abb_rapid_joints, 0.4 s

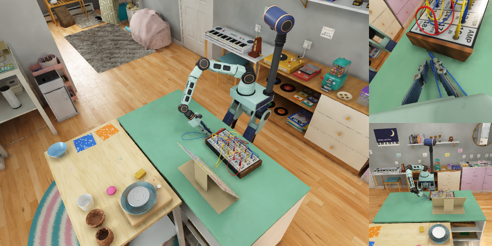R joints 39 68 40 88 -6 66 -130, 450 44 23, -40 59 -70, 83 56 0, 18. Torso joints 345. Base. Camera 1296 1012 1342, -40 -61 -68, -81 59 -6
MoveAbsJ [39.3,67.9,39.7,87.9,-6.2,66.4,-130.0], vmax, fine, tool0;
g_MoveTo 17.7;
Set_torso [345.5];
Set_base [0.0,0.0,0.0];

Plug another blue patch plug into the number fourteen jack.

MoveAbsJ [39.1,68.6,39.5,87.4,-6.3,66.4,-130.1], vmax, fine, tool0;
g_MoveTo 8.7;
Set_base [0.0,0.1,0.0];
